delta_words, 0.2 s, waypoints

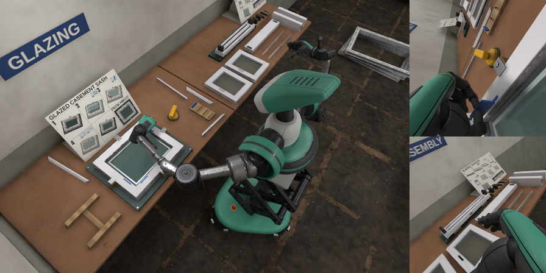R 533 960 1223, -84 52 15, 18 0 98, 96, tips 15 -12 123, 21 106 124, 4 106 125, -13 107 122, -28 104 102. L -251 1176 811, -32 86 40, -59 15 -79, 0, tips 17 -37 106, 19 -52 108, 6 -44 65, -10 -43 57, -22 -41 53. Base. Camera 1263, 4 84 54, 100 -5 0

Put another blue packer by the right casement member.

R right 0 L down 12 tipaway 3 ccw 3 tipright 2t500496498i501504498m500500500r500500500l501500500 B499500500
